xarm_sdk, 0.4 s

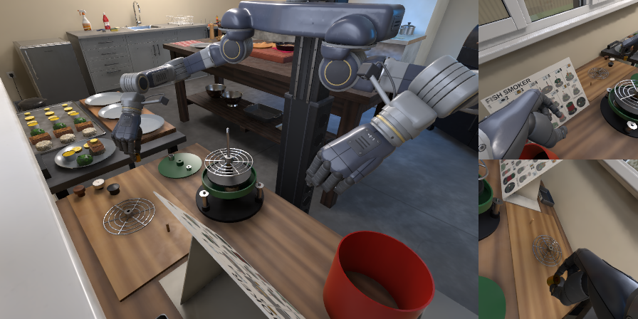R 529 -222 128, 5 -5 -100, 72 69 0, 5, tips 15 33 124, 16 60 125, 7 45 63, -10 42 57, -22 42 51. L 371 349 280, -8 -37 -93, -98 21 0, 9, tips 15 -30 124, 15 -64 126, 6 -44 74, -10 -40 66, -21 -39 60. Base. Camera 741 526 582, -56 -61 -56, -74 67 0
right.set_servo_cartesian([528.7, -222.4, 127.6, 179.7, 4.0, 133.9])
right.set_gripper_position(42)
right.move_thumb(15.3, 32.8, 124.1)
right.move_index(15.8, 60.4, 125.5)
right.move_middle(6.6, 44.7, 63.4)
right.move_ring(-9.7, 41.5, 56.6)
right.move_little(-21.8, 41.8, 51.1)
left.set_servo_cartesian([370.6, 349.5, 280.1, 179.8, -22.2, -102.1])
left.set_gripper_position(80)
left.move_thumb(15.2, -29.8, 124.0)
left.move_index(15.5, -63.8, 125.8)
left.move_middle(6.5, -44.0, 73.8)
left.move_ring(-10.1, -40.5, 66.1)
left.move_little(-21.4, -39.1, 59.9)
base.move(0.0, 0.0, 0.0)

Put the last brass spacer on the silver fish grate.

right.set_servo_cartesian([479.0, -150.4, 177.0, 179.7, 3.5, 138.6])
right.set_gripper_position(0)
right.move_thumb(17.3, 49.8, 119.1)
right.move_index(18.8, 43.4, 119.5)
right.move_middle(6.6, 44.9, 62.4)
right.move_ring(-10.7, 43.5, 55.6)
right.move_little(-21.4, 41.2, 51.7)
left.set_servo_cartesian([370.5, 349.5, 280.3, 179.9, -22.2, -102.1])
left.move_thumb(15.3, -29.5, 124.1)
left.move_index(15.5, -63.7, 125.5)
left.move_middle(6.2, -43.3, 73.4)
left.move_ring(-10.1, -40.1, 65.8)
left.move_little(-21.1, -38.7, 59.1)
base.move(-0.2, 0.0, 0.0)
